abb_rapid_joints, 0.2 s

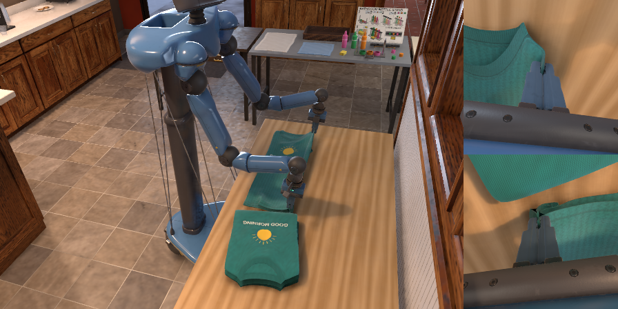R joints 10 18 87 -1 -110 -100, 516 -297 860, -9 0 -100, -100 1 9, 4. L joints 15 23 79 -1 -107 -106, 539 340 860, -8 0 -100, 100 -1 -8, 5. Torso joints 706. Base. Camera 686 -1541 2034, -27 77 -58, 95 30 -4
T_ROB_R: MoveAbsJ [10.2,17.8,87.3,-0.7,-110.0,-99.7], vmax, fine, tool0;
T_ROB_R: g_MoveTo 3.7;
T_ROB_L: MoveAbsJ [14.6,23.0,79.4,-1.3,-107.1,-105.5], vmax, fine, tool0;
T_ROB_L: g_MoveTo 4.7;
Set_torso [705.9];
Set_base [0.0,0.0,0.0];

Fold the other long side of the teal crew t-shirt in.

T_ROB_R: MoveAbsJ [10.2,17.8,87.3,-0.8,-110.1,-99.7], vmax, fine, tool0;
T_ROB_R: g_MoveTo 0.0;
T_ROB_L: MoveAbsJ [14.6,23.0,79.6,-1.3,-107.2,-105.6], vmax, fine, tool0;
T_ROB_L: g_MoveTo 6.0;
Set_torso [705.0];
Set_base [0.1,0.0,0.0];
